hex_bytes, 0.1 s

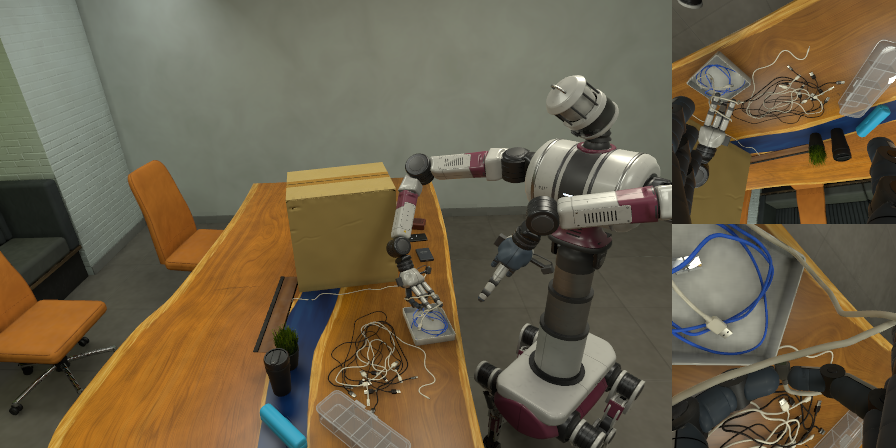R 222 1037 1304, 27 82 -51, 45 -58 -68, 5, tips 0 -13 129, 23 85 142, 0 10 130, -23 87 141. L 356 706 979, -33 91 24, -59 0 -81, 126, tips 0 76 145, 23 -74 147, 0 -74 147, -23 -74 147. Camera 1915, -4 46 89, 100 8 0

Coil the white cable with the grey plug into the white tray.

8227C084D8397918CCFFF800800800800800800800800800800800800800800800800800800000800800800800800800800800800800800800
